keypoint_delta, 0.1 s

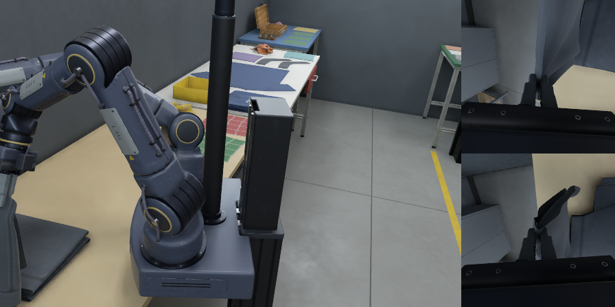R -665 552 913, -13 89 -43, 26 45 85, 7. L -464 551 852, -13 89 -44, 26 46 85, 6. Base. Camera 1633, 3 42 91, 100 -8 0

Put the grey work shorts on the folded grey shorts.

R504514513500499499497496491 L505513511496498494499501501 B500500500
